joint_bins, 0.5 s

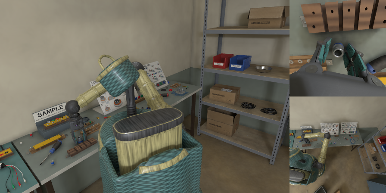R joints 120 5 77 113 115 70 100, 474 226 22, -1 0 -100, -1 100 0, 48. Torso joints 402. Base. Camera -663 253 735, 84 -38 -39, -43 -90 -6

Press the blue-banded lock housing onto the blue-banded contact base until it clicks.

128 128 128 128 128 128 130 45 128 128 128 128
